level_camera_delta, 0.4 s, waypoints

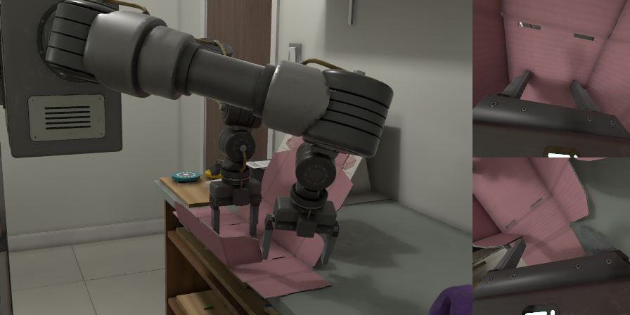R 124 422 1034, -10 95 29, 99 9 5, 109. L 5 449 1230, 0 100 0, 93 0 36, 80. Camera 1264, 0 22 98, 100 -2 0

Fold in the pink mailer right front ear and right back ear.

R518502506508463502500 L500507500500500500500
